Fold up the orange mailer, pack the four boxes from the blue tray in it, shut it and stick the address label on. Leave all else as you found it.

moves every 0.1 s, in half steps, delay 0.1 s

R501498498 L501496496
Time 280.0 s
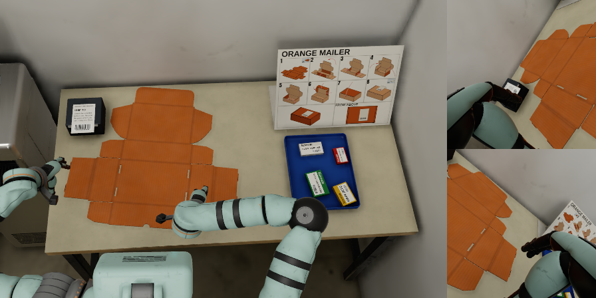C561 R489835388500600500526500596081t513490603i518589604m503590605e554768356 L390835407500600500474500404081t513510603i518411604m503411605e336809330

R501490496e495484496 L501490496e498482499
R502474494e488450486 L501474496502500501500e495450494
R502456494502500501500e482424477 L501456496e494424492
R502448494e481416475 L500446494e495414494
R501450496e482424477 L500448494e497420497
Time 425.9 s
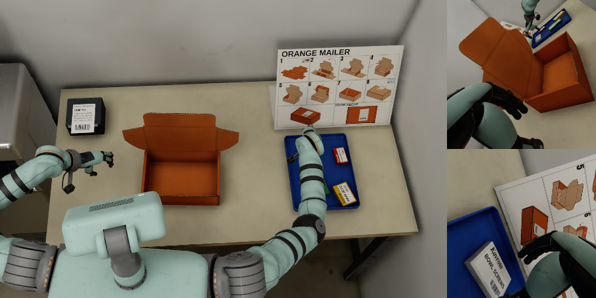C561 R585880466540591505487501599058t513504604i518575605m503575605e565825369 L416849425511599508419514443040t513487605i518435605m504434605e336817362

R499534497
R499518497
hold
R499496497
hold
hold
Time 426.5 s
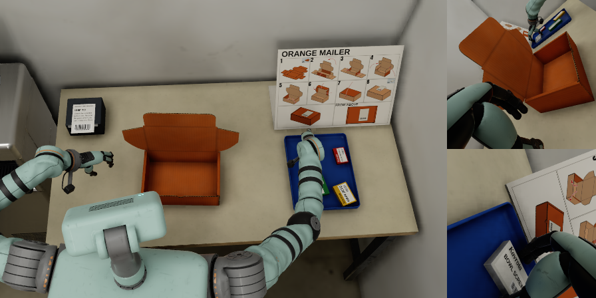C561 R585886466537593505487500599059t513504604i518575605m503575605e562826371 L416849425511599508419514443040t513487605i518435605m504434605e336817362

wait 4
Rt500506500i500495500m500494500
Rt500512500i500489500m500489500
Rt500512500i500489500m500488500
Rt500503500i500499500m500499500
Rt500507499i500497499m500500499
Rt501514498i499493499m500498499
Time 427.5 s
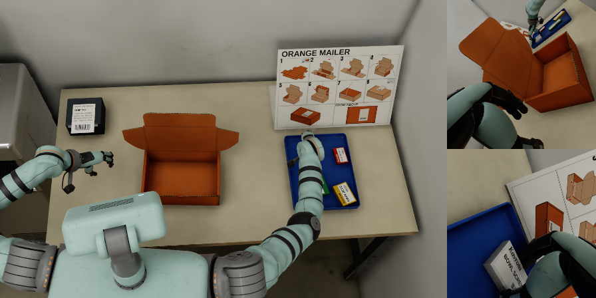C561 R585886466537593505487500599043t513511605i518567606m503567605e562826371 L416849425511599508419514443040t513487605i518435605m504434605e336817362

R499472496t501515497i499490498m500495499
R497428495t501516497i500488498m500493499
R480412483i500487498
R449422461500502500500
R424442442498504499500
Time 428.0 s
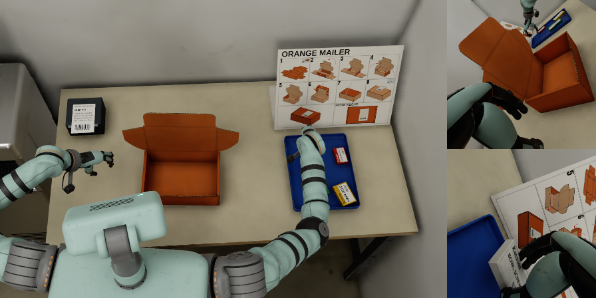C561 R582873463537593505487500599039t513514604i518567605m503565604e567825366 L416849425511599508419514443040t513487605i518435605m504434605e336817362

R410460434498506499500
R405472430499506502500
R403474429499506502500
R403474429
R400474431497504501500
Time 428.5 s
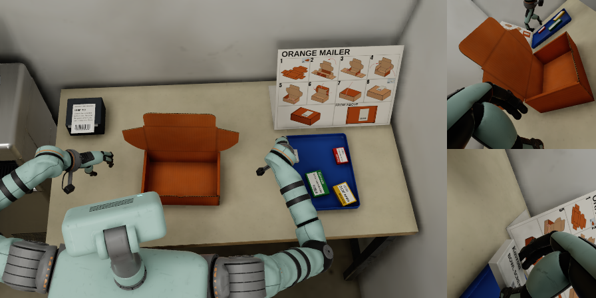C561 R557863445537593504492499600038t513514604i518567605m503564604e570832353 L416849425511599508419514443040t513487605i518435605m504434605e336817362

R397476436497506501500
R391480447498506499500
R386484462498504499500
R382488475498504499500
R378492487
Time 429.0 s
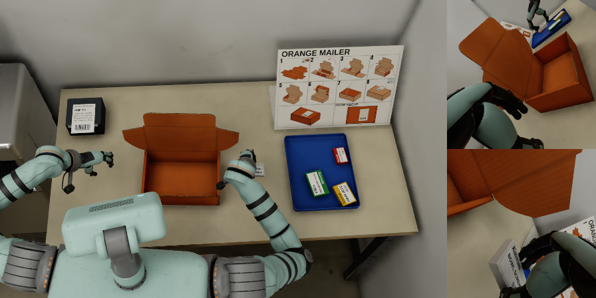C561 R528859431537593502496500600038t513514604i518567605m503564604e558843352 L416849425511599508419514443040t513487605i518435605m504434605e336817362

R378496495500502500500
R379496499500502500500e397518539
R379496499e401508536
R379496499499502502500e400502529
R380496500e401494527
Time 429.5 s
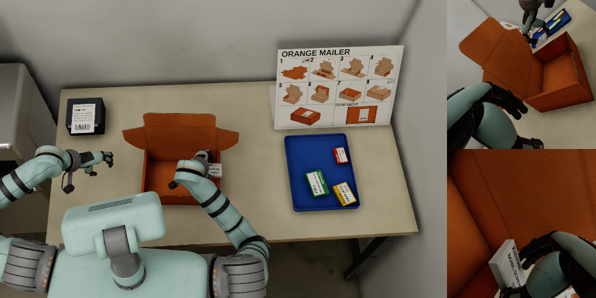C561 R494858430538593500498501600038t513514604i518567605m503564604e530850362 L416849425511599508419514443040t513487605i518435605m504434605e336817362

R382502500e409488523
R382510500502502501500e422478528
R405532501e457476530
R443566501e493484523
R477590501e515494513
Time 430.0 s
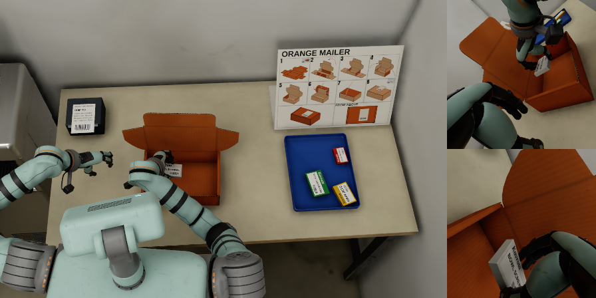C561 R464864431538592500500500600038t513514604i518567605m503564604e508846369 L415849425512599508419514443040t513487605i518435605m504434605e336817362

R497598503e522496509
R504584501
R504556499
R504528499
hold
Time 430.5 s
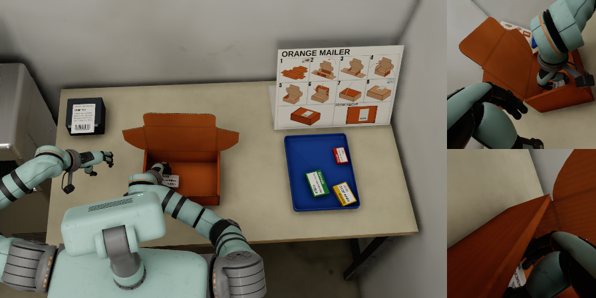C561 R462885432538593500500500600038t513514604i518566605m503564604e510845371 L416849425512599508419514443040t513487605i518435605m504434605e336817362

hold
hold
Rt501512498i499491499m501497500
Rt500504500i500497500m500499500
R503496497t500499500i500501500m500501500
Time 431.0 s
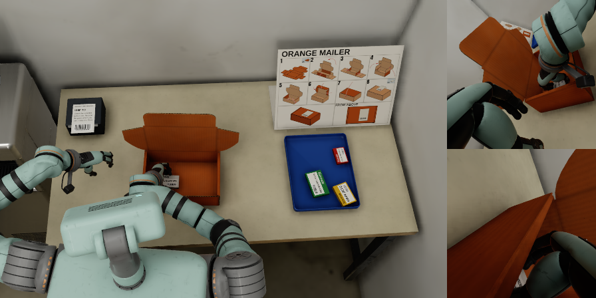C561 R462886432538593500500500600039t513514604i518567605m503564604e511845371 L416849425512599508419514443040t513487605i518435605m504434605e336817362

R503486497t500499500i500501500m500501500
R501448496t500498500i500502500m500502500
R502410494t500498500i500502500m500503500e487498500
R510394495500502500500t500494500i500505500m500506500e484498499
R527398494500504500500t500489500i500510500m500511501e485502495
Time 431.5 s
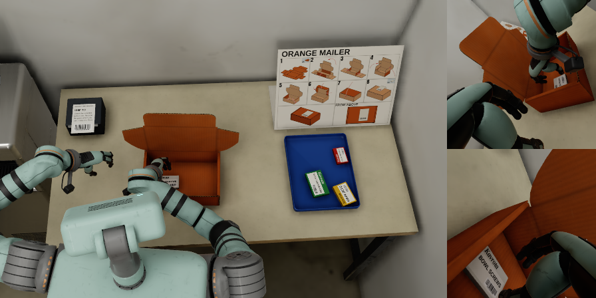C561 R462872431537593500500500600045t513511604i518570605m503567604e510845371 L416849425512599508419514443040t513487605i518435605m504434605e336817362

R564426495502512501500t500488500i499510500m500512501e509512484
R604456497503518503500e539520477
R625478496503522503500e559522473
R630492495505522504500i500501500e568518471
R629496497505522504500e572512471
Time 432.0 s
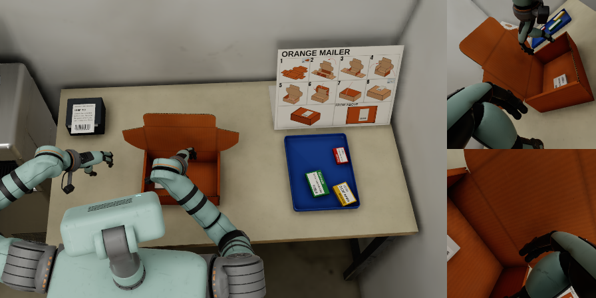C561 R486859431533594497514498599069t512498604i517580605m503580605e517849365 L416849425512599508419514443040t513487605i518435605m504434605e336818362

R629496497503524503500e572506472
R629496497503524503500e574502473
R629498497505524504500e574498471
R631500498505526506500e570494470
R629502497505530506500e563490472
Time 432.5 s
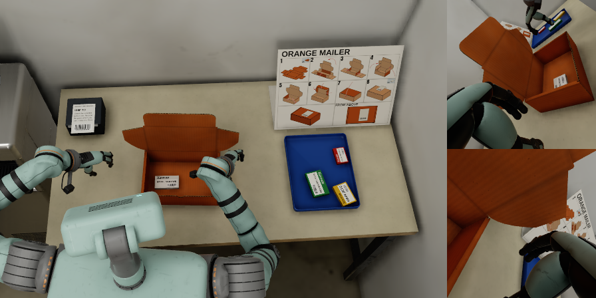C561 R521859430527596495535495593070t512498604i518581605m503580605e537851357 L416849425512599508419514443040t513487605i518435605m504434605e336817362

R626506498506536506500e555488473
R627508503510542509500e547488477
R627514505511548512500e536488484
R625518504511552512500e528488492
R625520502511556512500e523486499
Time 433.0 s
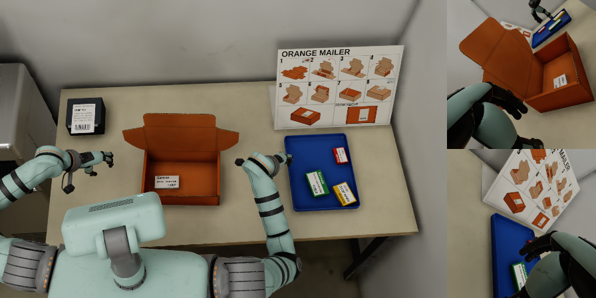C561 R555862431515599493569495572070t512498604i518581605m503580605e551848350 L416849425512599508419514443040t513487605i518435605m504434605e336817362

R627520503510556514500e520484509
R627520505510556514500e520480517
R615520503511552512500e521478521
R569512501509532505500
R523502501
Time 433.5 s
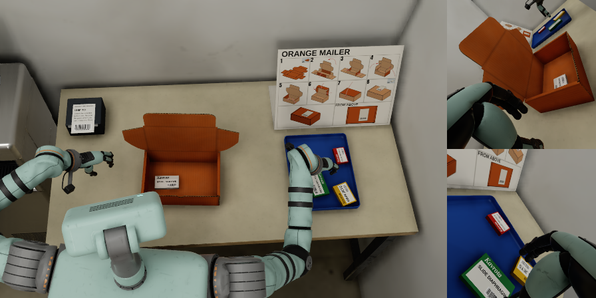C561 R588868432499600499595501530070t512498604i518581605m503580605e557843353 L416849425511599508419514443040t513487605i518435605m504434605e336817362

R501496498501502498500
hold
hold
hold
hold
R500498500
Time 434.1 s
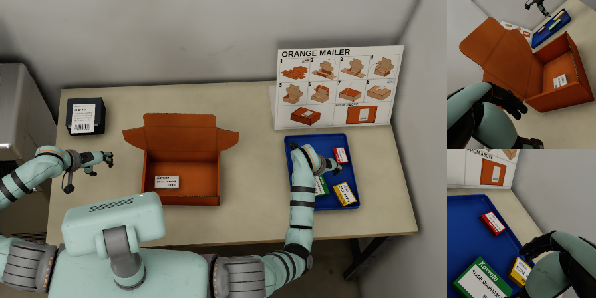C561 R589868432500600500596500528070t512498604i518581605m503580605e558843353 L416849425511599508419514443040t513487605i518435605m504434605e336817362

hold
hold
hold
R498524499
R498552499500502500500
R498562499
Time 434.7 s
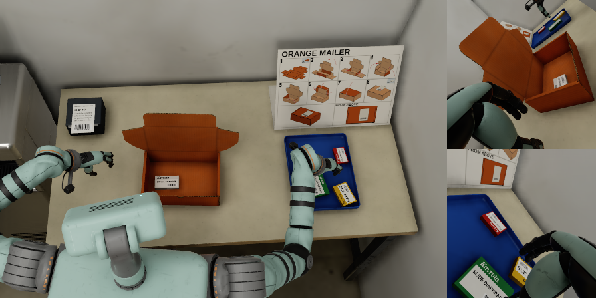C561 R589871433500600500596500528070t512498604i518581605m503580605e558843353 L416849425511599508419514443040t513487605i518435605m504434605e336817362

R496558499502502501500
R496548499
R499534497
R501518498500500500500
hold
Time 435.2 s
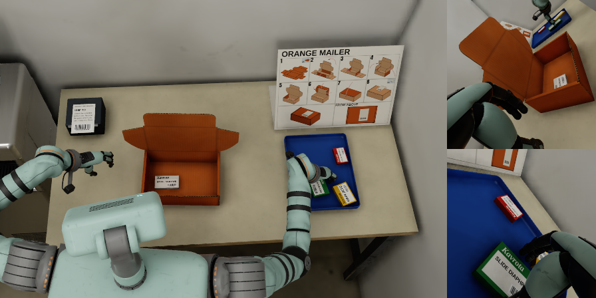C561 R588886433500600500596500527070t512498604i518581605m503580605e556844352 L416849425511599508419514443040t513487605i518435605m504434605e336817362

hold
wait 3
R501496496
hold
R499496497
hold
